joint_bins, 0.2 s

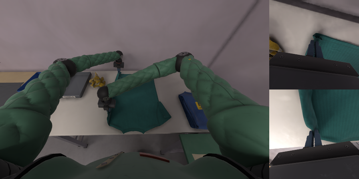R joints 82 9 -108 117 71 -71 111, 477 203 96, 0 11 -99, 2 -99 -11, 6. L joints 78 22 -96 57 80 -78 38, 998 187 57, 0 11 -99, 2 -99 -11, 4. Torso joints 768. Base. Head 0 49. Camera 146 4 724, 65 0 -76, 0 -100 0

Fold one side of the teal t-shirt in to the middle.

129 141 130 139 126 132 125 17 130 123 127 127 125 123 132 13 128 128 128 128 128 128
